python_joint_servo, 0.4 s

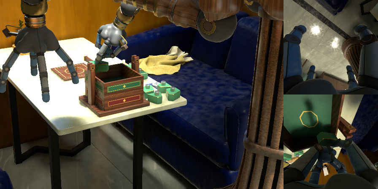R joints 32 91 -99 115 58 -72 75, 713 -3 211, 48 13 -87, 84 23 50, 0, tips 0 12 159, 18 -1 178, 0 -25 113, -19 0 178. L joints -6 99 82 106 -101 -95 39, 489 644 358, 0 0 -100, 77 -64 0, 195, tips 0 110 179, 110 0 179, 0 -110 179, -110 0 179. Torso joints 241. Base. Camera -433 1657 895, 45 -80 -39, -87 -49 2
right.servo_j([0.552, 1.596, -1.726, 2.001, 1.018, -1.248, 1.308])
right.gripper.move(0.000)
right.move_thumb(0.000, 0.012, 0.159)
right.move_index(0.018, -0.001, 0.178)
right.move_middle(0.000, -0.025, 0.113)
right.move_ring(-0.019, 0.000, 0.178)
left.servo_j([-0.113, 1.730, 1.423, 1.856, -1.764, -1.663, 0.679])
left.gripper.move(0.195)
left.move_thumb(0.000, 0.110, 0.179)
left.move_index(0.110, 0.000, 0.179)
left.move_middle(0.000, -0.110, 0.179)
left.move_ring(-0.110, 0.000, 0.179)
torso.move(0.241)
base.move(0.000, 0.000, 0.000)

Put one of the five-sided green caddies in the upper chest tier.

right.servo_j([0.543, 1.557, -1.771, 1.985, 0.961, -1.232, 1.330])
right.move_thumb(0.000, 0.013, 0.158)
right.move_index(0.006, 0.000, 0.171)
right.move_middle(0.000, -0.026, 0.113)
right.move_ring(-0.008, 0.000, 0.173)
